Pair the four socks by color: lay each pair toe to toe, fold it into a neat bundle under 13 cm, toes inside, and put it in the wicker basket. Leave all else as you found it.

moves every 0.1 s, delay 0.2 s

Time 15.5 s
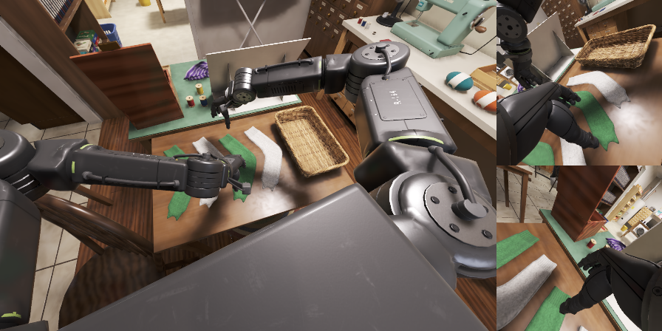C560 R474619365490599490431500572071t513499605i518582606m503584605r490582602l476584588e563554330 L492619305514599496478500403070t513500605i518419606m503417605r490418602l476416588e407557276 E475559

R500505499t500497499i500499499m500496500r500495500l501497501 L500506499t500504499i500500499m500505500r500505500l500502501
R501506498t500501500i500497500m500495500l501494503 L501506499501500501500i500504500m500505500l500505502
R501506498501500500500t500504500i500496500r500495500l500493503 L501506499t500493500m500501500r500504500l500505502
R501506498i500496500m500495500 L501506499t501481499i500510500m500504500r500503500l501505501
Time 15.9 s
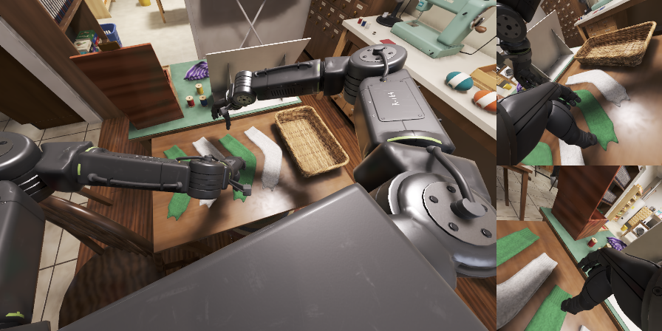C560 R474621365490599490431500572064t513502605i518579605m503579605r490577602l476581589e563555330 L492621305513599496478499403062t513497604i518422605m503422605r490423602l477420590e408559276 E475559

R500506498501500499500t500503500i500496500m500495500r500495500l500495501 L500506499t500496500i500503500m500505500r500504500l500505501
R500506499t500504500i500496500m500495500r500497500 L500507499i500504500r500504500
R500506499i500496500m500495500r500496500l500496500 L500507498t499504500i500503500m500505500r500505500l500504500
R500507499t500503500i500496500m500496500 L500508498500500501500i500501500m500502500
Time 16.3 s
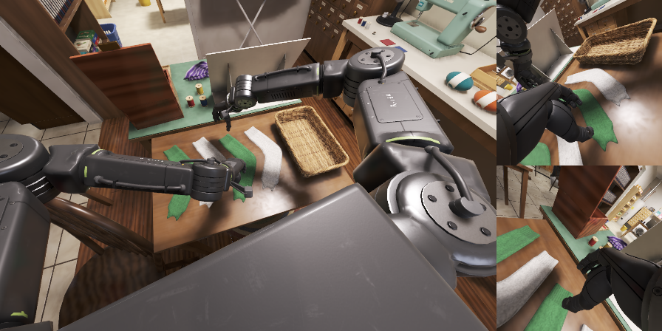C560 R474624365490599491431500572055t513506605i518574606m503573606r490572602l477573592e563556330 L493624305513599497478500403044t513484604i518430606m504427605r490427602l477427592e408560277 E475559

R500507498501500499500t500503500i500496500m500495500r500495500l500497500 L501508498t500490499i500503500m500502500r500504500l500504500
R500508498t500504500i500496500l500497500 L501508499t500499500m500502500r500502500l500501500
R501509498502500499500t500504500i500495500m500495500r500495500l500496500 L501509499501500501500t500497500i500505500m500505500r500505500l500504500e505503502
R500513498502500498500t500504500i500495500 L500513499501500503500i500505500m500505500
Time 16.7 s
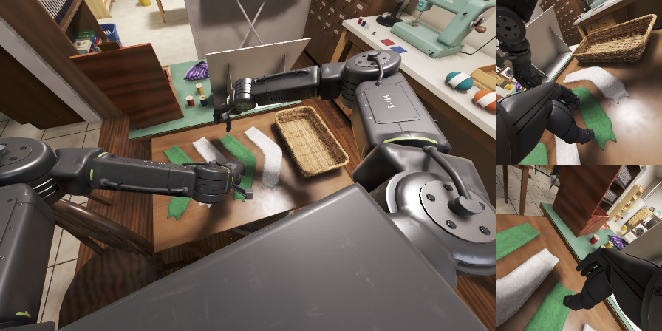C560 R475626365491599491431500572047t513509605i517570606m504568606r490568602l477569592e563558330 L493626305512599497478500403045t513488604i518432606m504430605r490432602l477431592e409562277 E475559

R500516498503500497500t500502500i500498500m500499500l500498500 L501517499501500504500m500505500l500503500
R500519498503500497500t500510498i500495499m500497499 L501519499501500505500t500493499i500504499m500502499
R500519499504500497500t500502500i500498500m500499500 L500519499501500505500t501484497i500508498m500503499
R499513499t500507499i500495499m500498499 L500513498t500499500i500501500m500501500
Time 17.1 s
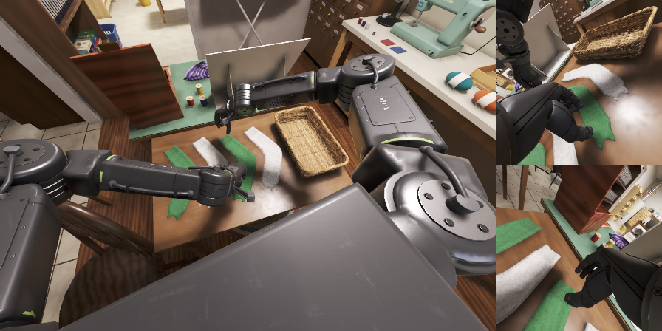C560 R475631365493600493431500572037t513514605i517564606m504563606r490563602l477565592e561560330 L493631305509600498477500403035t513484604i517437606m504436605r490437602l477435592e411564278 E475559

R499507498t500498500i500501500m500501500 Lt500505501i500497501
Rt500498500
Lt500505501
R500499499 L500500499
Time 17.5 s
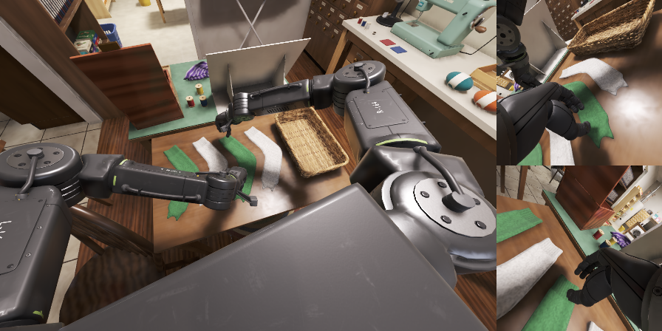C560 R475636365496600496431500572028t513520604i517560605m504561605r490562602l477565592e560563330 L493636305505600498477500403024t513477603i517441605m504438605r490437602l477435592e414567278 E475559

R500500499 L500501499t500501500
R501506499500500499500 L501507499
R502514499e496504500 L502514499
R503523499e493509500 L503523499
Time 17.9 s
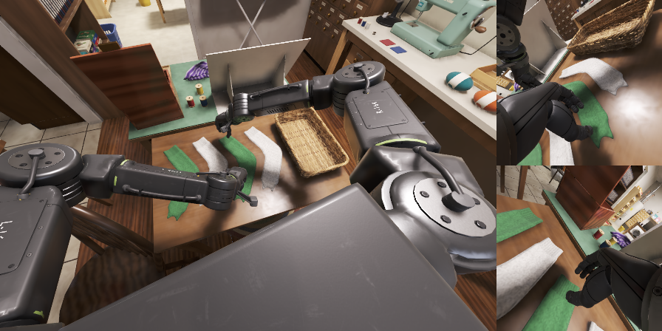C560 R475636365496600497431500572033t513517604i517562605m504562605r490562602l477565592e560563330 L493636305505600498478500403033t513484605i517438606m504438605r490437602l477435592e414568278 E475559

R504529499 L503529499e508518499
R503528499 L503528499
R501524498 L501524499e503521494
R500518498 L500518499e500521492
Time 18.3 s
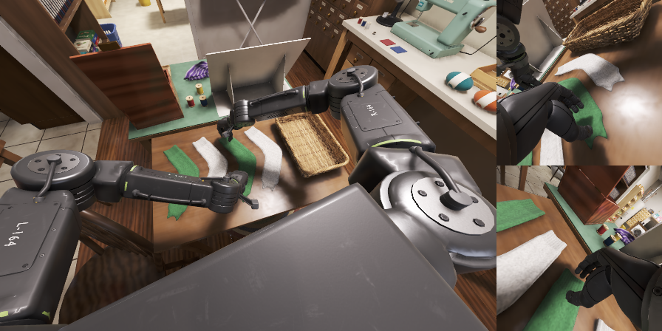C560 R476644365497600496431500572033t513517604i517562605m504562605r490562602l477565592e558565330 L494644305505600498477499403033t513484604i517438606m504438605r490437602l477435592e416572278 E475559

R500513498 L499513498e498519491
R500507499
L500503499
hold
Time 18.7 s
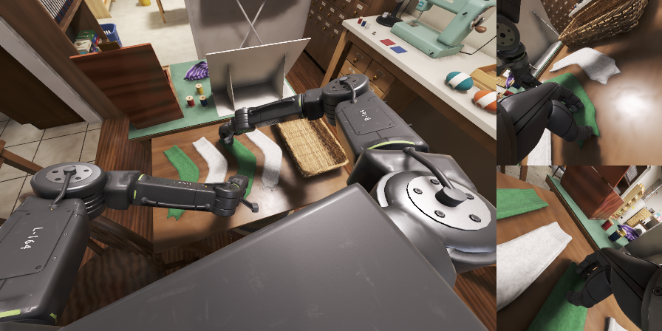C560 R476650364497600496431500572033t513517604i517562605m504562605r490562602l477565592e557570329 L494650305505600498478499403033t513484604i517438606m504438605r490437602l477435592e416579276 E475559

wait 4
R499499498 L499499499
R499498498
hold
hold
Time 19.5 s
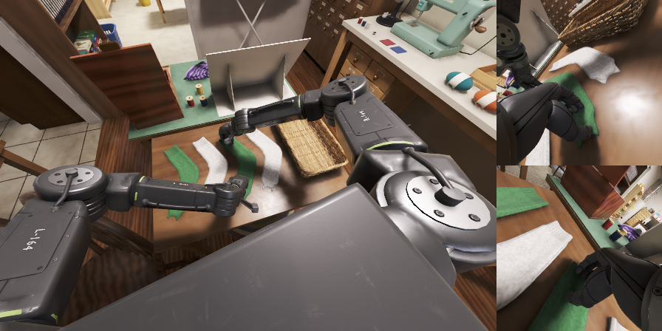C560 R476651365497600497431500572033t513517604i517562605m504562605r490562602l477565592e557570329 L494651305505600499477500403033t513484604i517438606m504438605r490437602l477435592e416580275 E475559

hold
L499500499
R500501498 L499502499
R500503498 L499504498
R500505499 L500505498
R500499499 L500499499
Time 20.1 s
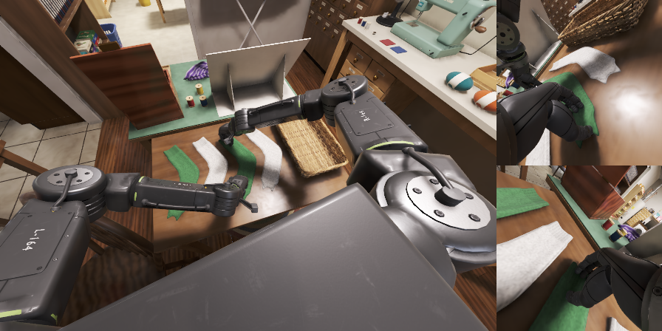C560 R476651364497600497431500572033t513517604i517562605m504562605r490562602l477565592e557570329 L494651305505600499477500403033t513484604i517438606m504438605r490437602l477435592e416580275 E475559

hold
hold
hold
Rm500500501 Lm499500501
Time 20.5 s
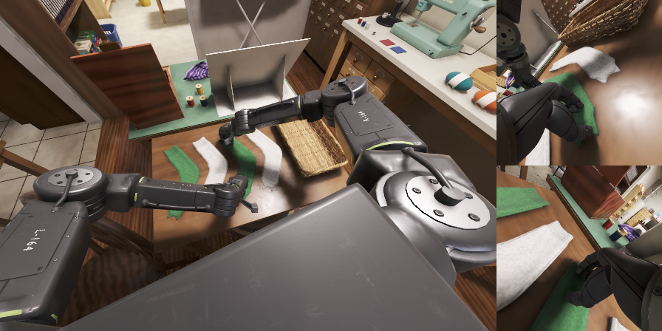C560 R476651364497600497431500572033t513517604i517562605m504562605r490562602l477565592e557571329 L494651305505600499478500403033t513483604i517438606m504438605r490437602l477435592e416580275 E475559

Lm499499501
hold
R499501499m499500500 L499501498
R499502500m499499500l500501500 L499502498i500501500m500500501
R499502499t500503500i500499500m500498500r500496500l500495500 L499503498t500499500m500501500r500501500l500501500
Rt501509499i500496500m500497500r500494500l500493500
Rt501515497i500493499m500496499 L499503499500499500500
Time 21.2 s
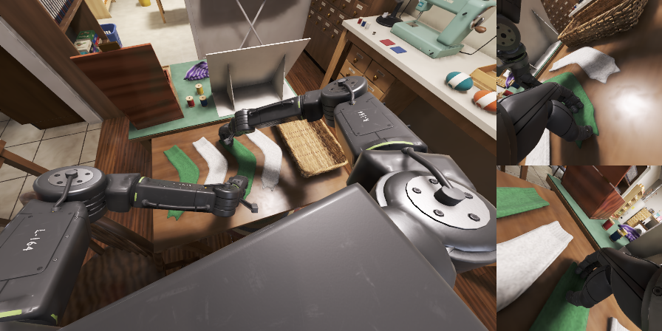C560 R476651365497600497431500572033t513517604i517562605m503561605r490562602l477565592e556571329 L494651305505600499477500403033t513483604i517438606m503438605r490437602l477435592e416581275 E475559

Ri500493499m500496499r500496500l500496500 Li500502499
R501501498t501513496i500492498m500495499r500497500l500497500 L500502500t500499500r500505500l500505500
R501501497t500505499i500495499r500496500l500496500 L500502501t501489498i500506499m500502500r500506500l500506500
R502501497t501510497i500493498m500495499 L500502502t501480495i500510498m500504499
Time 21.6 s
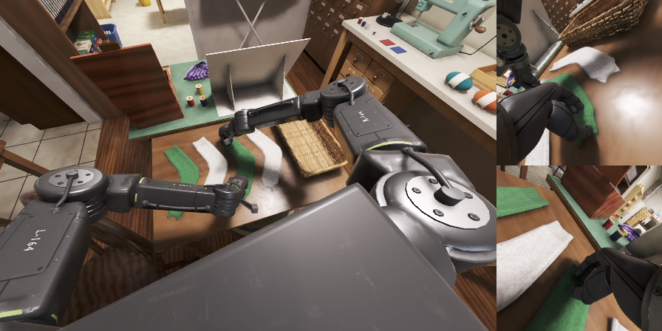C560 R476652365496600497431500572015t514529602i517556604m503557604r490557602l477558592e556571329 L494652305505600499478500402031t513483604i517439605m503439605r490438602l477436592e416581275 E475559

R502500496t500507498i500495499m500496500r500497500l500497500 L500502502t502477493i500512497m500505499l500503500
R503500496t501509497i500494499m500496500r500497500l500497500 L500501502i500510497m500506499r500503500l500503500
Rt501508497i500494499m500496500r500497500l500497500 L501500502t501491497i500507499m500505500r500504500l500504500
R503500496t501509496i500493498m500496499r500497500l501497500 L501500502i500507499m500504500r500504500l500504500
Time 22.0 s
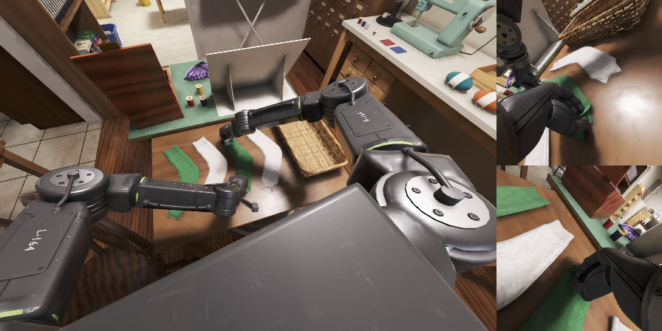C560 R476652364497600497431500572001t514537600i517550603m503552603r490553602l476554592e557571329 L494652306505600499478500402008t514466600i517448603m503443603r490444602l477442592e416581275 E475559

R503500496t501510496i499492498m500496500r500497500l501497500 L501500503t501493498i500508499m500504500r500503500l500504500
R503500496i499491497m501496499r500497500 L500500503t501491497i499509498m500504500r500503500l500504500
R502500496t501510495l500498500 L500500503t501490496i499509497m500504500r500503500
R502500496t501511495i500490497m500496499r500498500l500498500 L500501503t501488495i499510496m501504499r500504500l501503500
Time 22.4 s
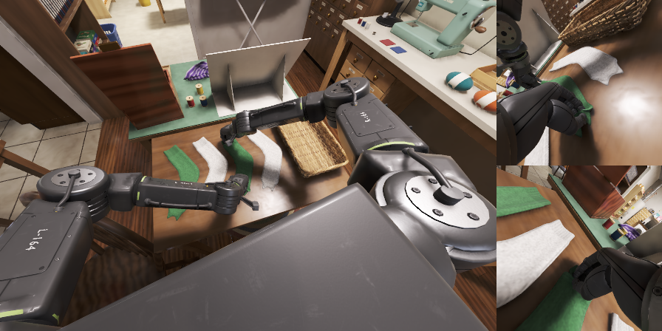C560 R477652363497600497431500572000t514538600i518550604m503549603r490549602l477550592e558571329 L495652307505600499478500402001t514463600i518450604m503449603r490449602l476447592e417581276 E475559

R502500496 L500501503l501503500
Rt501512495m500495499 Li500511496
R501501498i499489496r500498500l500498500 Lm500503499
Rt501513494 Lt501487494r500501500
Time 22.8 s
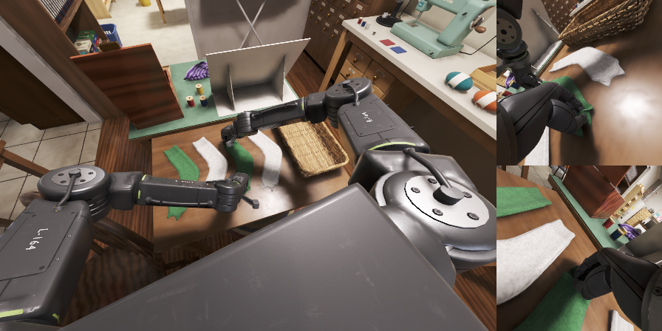C560 R478652362497600497431500572000t514538601i518550604m503548604r490546602l477548592e559571328 L495652308505600499478500402000t514463601i517451604m504451603r490453602l477451592e417581276 E475559

Ri499488496m500495498 L500501500l500501500
R501501499 Li499512496m500504499
R501501498 L500501501
Rt501514493r500499500l500499500 Lr500501500
R501501499 Lt501486494m500504499l500501500
Ri500488495
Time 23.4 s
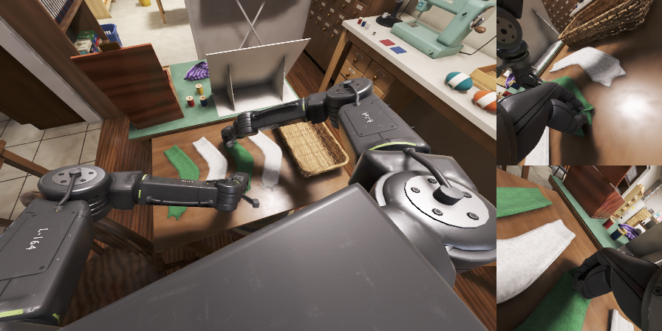C560 R478652362496600497431500572000t514538601i517549605m503546604r490544602l477546592e560571328 L495652309505600499478500402000t514463601i518451605m504452604r490454602l477453592e417581276 E475559

Li499512496
Lt501485493r500501500l500501500
R500499499 L499500499i500513495m500504498
R500492499499500501500m501496499 L499493499500500499500i500513495
R500483500499500502500 L499484498500500498500t501484493
R500469500498500503500 L499469498499500496500r500501500e489481502
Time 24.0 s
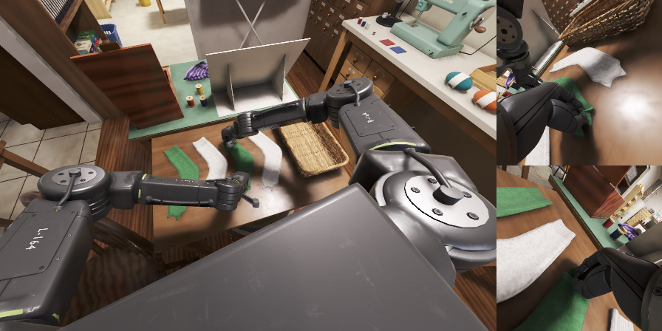C560 R478652362496600497431500572000t514538601i518549605m503545604r490543602l477545592e560571328 L495652309505600499478500402000t514464602i517451605m503453604r490456602l477454592e417581276 E475559

R499458500497500504500m500496498 L499458497499500495500l500501500e486475502
R499452500496500504500 L498452497499500494500m501505498e485471502
R499453501496500504500 L498453497499500495500e485474500
R499461500496500503500 L498462497499500496500t501484492i499514494e488480499
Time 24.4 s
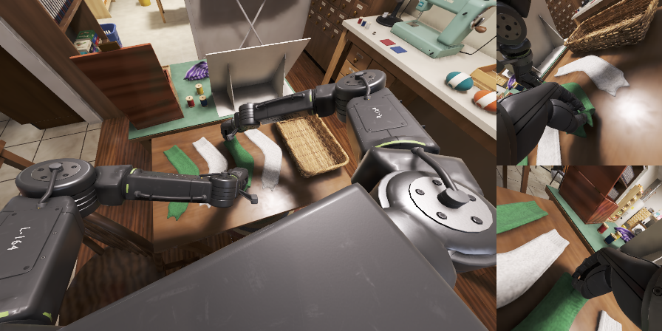C560 R478641362493600494431499572000t514538601i518549605m503545604r490543602l477545592e563567328 L495641308509600498478500402000t515463602i518451606m503453604r490457602l477455592e414576276 E475559

R499471500 L499472498500500497500e492485499
R500484499498500501500 L500485498500500498500e496491500
hold
hold
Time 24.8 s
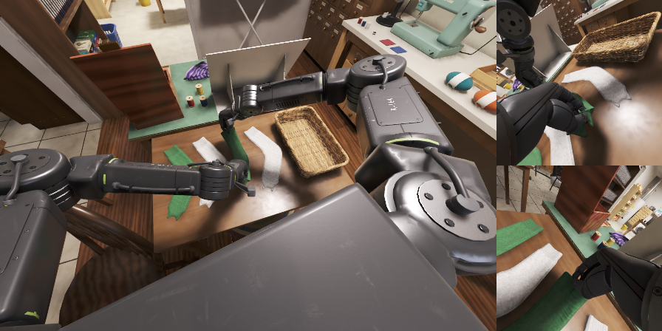C560 R478629362489599490431500572000t514538601i518549605m503545604r490543602l477545592e566559329 L495629308514599497478500402000t515463602i519451605m504453604r490457602l477456592e410568276 E475559

R499499499 Li498514495
hold
Lr500501500
hold
Li498514494l500501500
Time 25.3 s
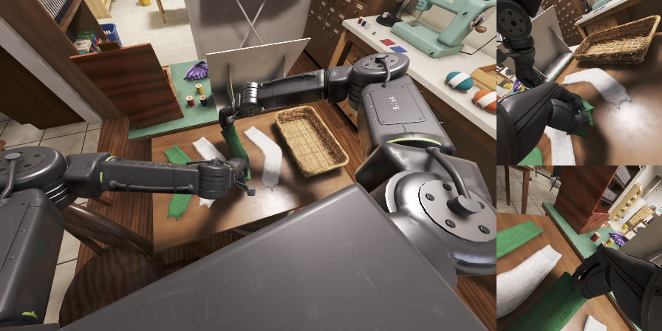C560 R478628362489599489431500572000t514538601i518549605m503545604r490543602l477545592e567558329 L495628308515599497478500402000t515463602i519451606m504453604r490457602l477456592e410567276 E475559

R494500497 L494499497
R486500495501500500500 L486500495
R472500491e475502506 L472501491500500501500
R460501488502500499500 L460502488t501483492
R449502485 L449502485501500502500e460490469
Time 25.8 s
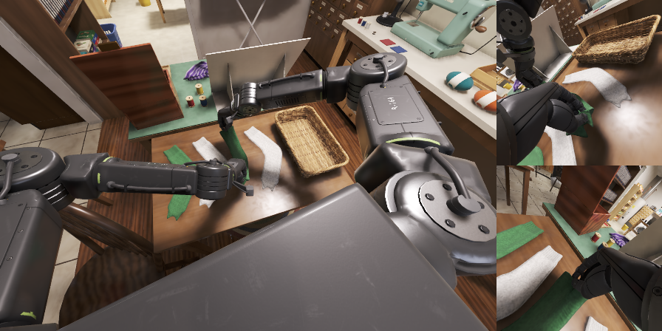C560 R476628362489599489431500572000t514538601i518549605m503545604r490543602l477545592e565559329 L493628307514599497478500402000t515463602i518451606m504453604r490458602l477456592e408567275 E475559

R444502484502500498500 L444503484501500502500e457488463
R441502483 L441503483500500502500e457487457
R441502483502500498500 L441503483500500502500m500506498e459486453
R443505483 L444506483500500503500
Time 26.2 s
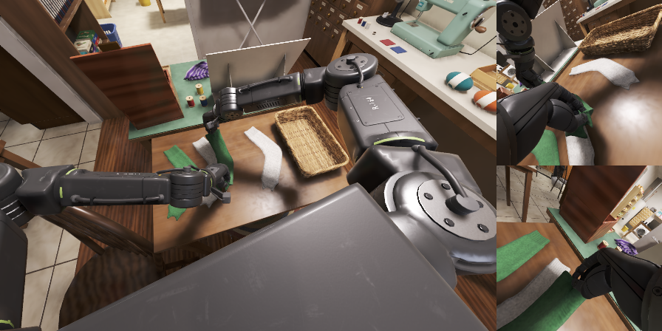C560 R461629358490599491431500572000t514538601i518549605m503545604r490543602l477545592e552560331 L478629303513599498478501402000t515463602i518451606m504453604r490458602l477457592e396564266 E475559

R446509484503501499500 L448510484
R453515485503501499500 L454516485500500503500i499515494
R460520486503500498500e453514486 L460520487500500504500
R466523488503500498500 L466523489500500504500
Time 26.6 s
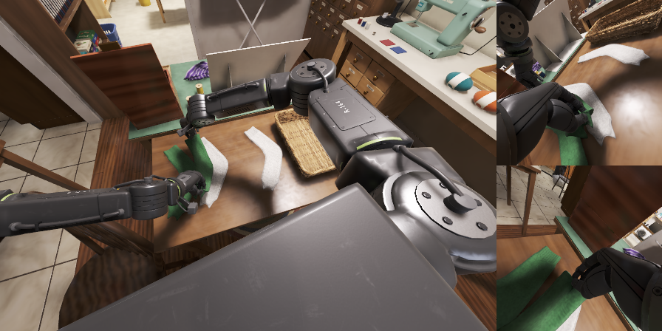C560 R444630354492599492431500572000t514538601i518549605m503545604r490543602l477545592e533563331 L461630299511599499478501402000t515463602i518451606m504453605r490458602l477457592e383561250 E475559

R470524489502500498500 L471524490501500504500
R474523491502500499500 L474524491e494505481
R478522491 L478523492500500502500r500501500
R484520492 L483521496
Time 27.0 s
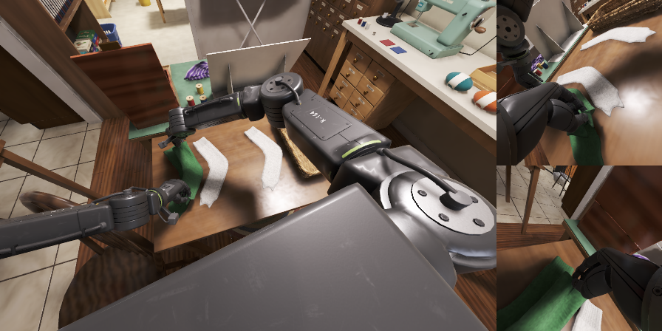C560 R430637350495600495431500572000t514538601i518549605m503545604r490543602l477545592e518568326 L447637295507600499478500402000t516463603i520451606m504454605r490458602l477457592e378562239 E475559

R491519491 L489519501
R498517492 L494517504
R503515492 L498515507
R504511493 L501511505
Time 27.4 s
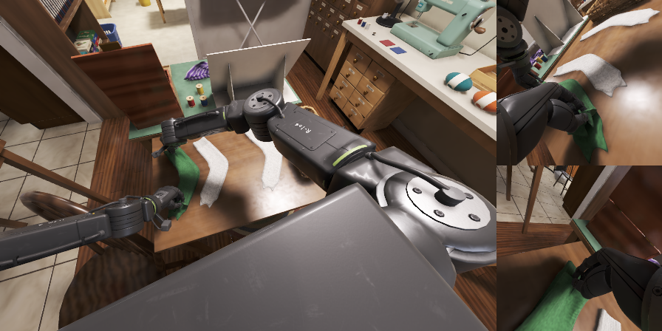C560 R422646347496600496431500572000t514538601i518549605m503545604r490543602l477545592e510574321 L439646293505600499478500402000t516463603i520451606m504454605r490459602l477457592e377565235 E475559

hold
L501501501501500500500
L501500500
hold
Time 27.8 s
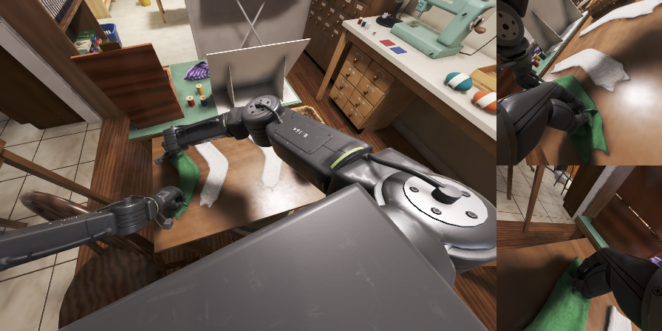C560 R423650344496600496431500572000t514538601i518549605m503545604r490543602l477545592e510576320 L438651295505600499478500402000t516463603i520451606m504454605r490459602l477457592e378567236 E475559

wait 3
R502499500
R503500500 L502499500
hold
R503500500
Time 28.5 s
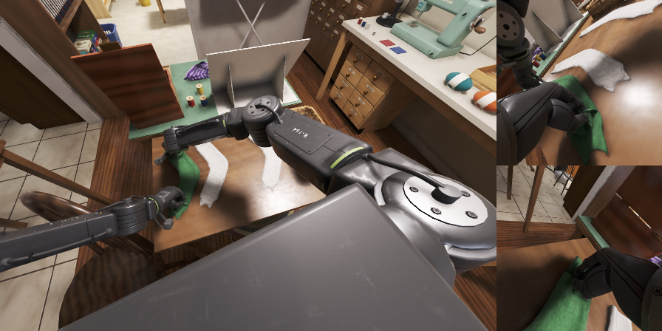C560 R423650344496600496431500572000t514538601i518549605m503545604r490543602l477545592e510576320 L438651295505600500478501402000t516463603i520451606m504454605r490459602l477457592e378567236 E475559

R502499500
L501500500
hold
R501499500 L501500499
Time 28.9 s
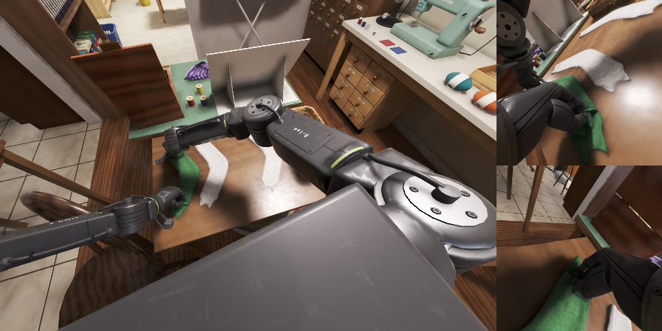C560 R423650345496600496431500572000t514538601i518549605m503545604r490543602l477545592e511577320 L438651295505600500478501402000t516463603i520451606m504454605r490459602l477457592e378567236 E475559

R499499502 L501500496
R497499504t501514494i499488496 L500500493
R495500505t500508497i499491497m500499499r500501500l500501500 L499500491t499490496i497510496m500503499r499498500l500498500
R495500506t499495502i500499500m500505501r500507500l500504500 L499500491t498502500i498502499m500498500r500493500l500496500
R495500506t498488503i500503500m500508501l500509500 L499500490t497510502i498496500m500494501r500491500l500489500
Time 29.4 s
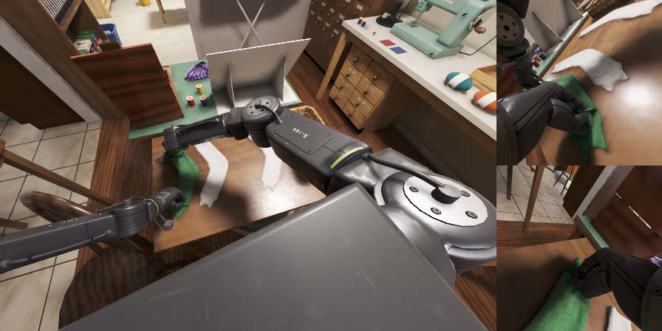C560 R422650345496600496431500572000t514539602i518549605m503545604r490543602l477545592e510577319 L438651294505600500478501402000t516463603i520451606m504454605r490459602l477456592e377568235 E475559

R495499506t498488503i500502500r500507500l501505499 L499500490i499498499m500495500l500495500
R495499506t499483502i500508501m500509501r500508500l500510500 L499500490t498514502i500491500m500490500r500490500l499490500
R495499506t499490501i500503500m500503500r500504500l500504500e491506492 L499500491t499505501i500497500m499495500r500496500l500496500
Rt499486500i500507500m500506500r500508500l500508500e493506494 Lt500507500i500493500m499491500r500492500l500493500
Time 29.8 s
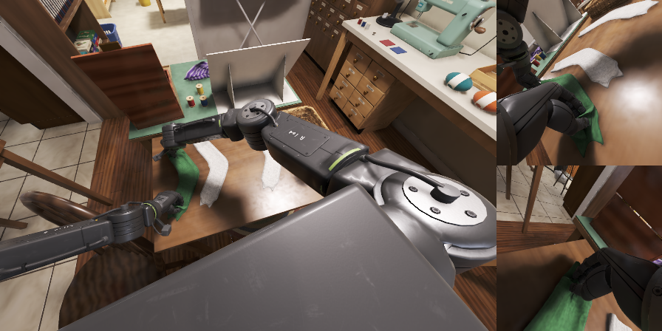C560 R420650348496600496431500572011t513528604i518552605m503552605r490551602l477552592e507577317 L437651291505600500478501402010t513472604i517449605m504448605r490450602l477448592e377568232 E475559

Rt500487499i500507500m500507500r500508500l500508500 Lt500507500i500493500m500489500r500492500l501491500
Rt500488498
Lm500493500
Rt500502500
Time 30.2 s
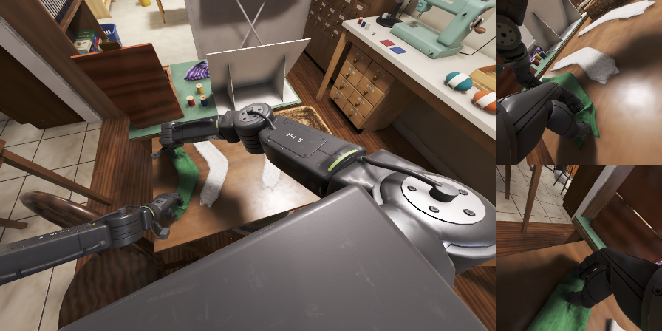C560 R419650349496600496431500572035t512513604i518560606m503560605r490560602l477562592e505578316 L437651289505600500478501402029t512481605i517440605m503437605r490440602l477439592e376568230 E475559

R502497499t500506501 L501498500501500500500t500503500i500497500m500496500r500497500l500497500
R502490499t500507501e503500502 L501496500504500499500t501504500i500496500m500496500r500496500l500496500
R502481499e507498505 L501495499506500499500m500498500
R504471500 L501498499m500502500
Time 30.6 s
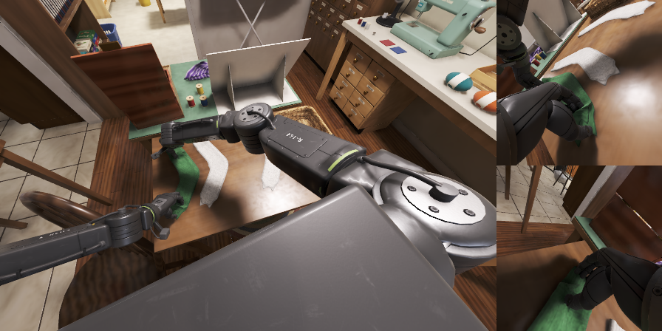C560 R419650349496600496431500572037t512513604i518562606m503562605r490562602l477564592e505578316 L437651289505600500478501402037t512484605i518437605m503432605r490436602l477434592e376568230 E475559

R511466501i500501500m500501500r500501500l500501500 L501503499m500504500
R523468503 L501506500
R536473504t500497500i500504500m500504500r500504500l500504500 L501507500t500499500i500501500m500503500r500501500l500501500
R547480506499500501500t500495500i500505500m500505500r500505500l500505500 L502504500t500495499i500502500m501500500r500505500l500505500
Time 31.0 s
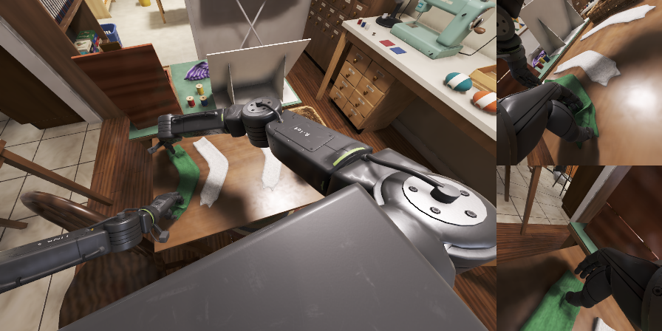C560 R421641350496600497431499572034t513516604i518562606m503563605r490563602l477564592e509576319 L437651289506600505478506403040t513487605i518434605m503433605r490434602l477432592e376569228 E475559

R553485506e554490521 L502503500t500499500i500501500m500500501r500502500l500502500
R554488507498500501500e555490517 L502502502t500498500i500501500m500501500r500503500l500503500
R555488507e555490513 L501502503t501489498i500506499m500503499r500503500l500503500
R555489507498500500500e553488510 L501502503t502480496i500510498m500505499
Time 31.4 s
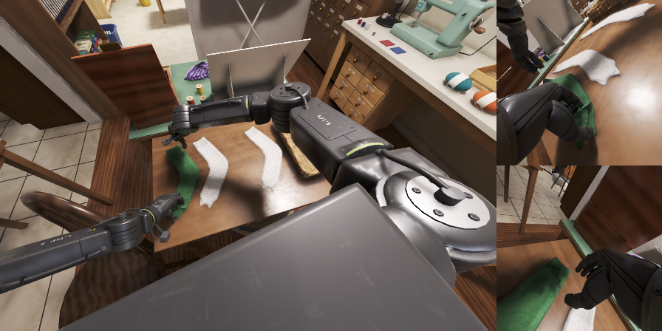C560 R433635351495600497431499573042t512512604i518567606m503567605r490567602l477569592e525572327 L437652290506600505478506403038t512486604i518435605m504434605r490437602l477435592e376570228 E475559

R555489507498500500500 L501502503t502476494i500512498m500506499r500503500l500503500
R555489507 L501501503t501482495i500511498m500506500r500503500l500504500
R554488506498500501500 L501501502t501489496i500509498m500506499r500505500l500505500
R553489506 L501501502t501494498i500508498m500506500r500505500l500506500
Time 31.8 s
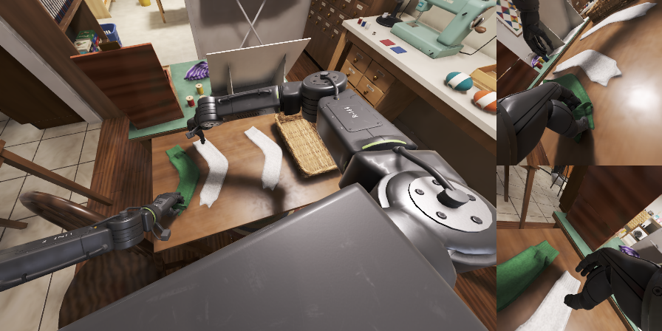C560 R451630353494600495431499573044t512511604i518567606m503568605r490568602l477569592e543568331 L437651290506600505478506403015t514469601i518444604m503439604r490440602l477438592e376570228 E475559

R548490505 L501501502t501494498i499508498m500505500r500505500l500505500e501498506
R539492505 L501500503t501493498m500504500r500504500
R527494503499500500500 L501501503t501492497i499508498m500504500r500504500l500503500
R515497501 L501501503t501491497i500509498l500503500
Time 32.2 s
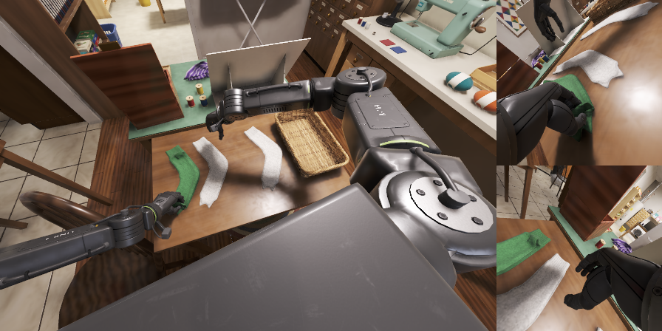C560 R470626356492600494431499573044t512511604i518567606m503568605r490568602l477569592e561565330 L437652292506600505478506403002t514463600i517449604m503446603r490447602l477445592e376570230 E475559

L501501503i500510497m500503499r500503500l500503500
L501501503t501490496i500510497m500503500l500503500
L501501503t501489495i500511496m500504499r500502500
L500501503
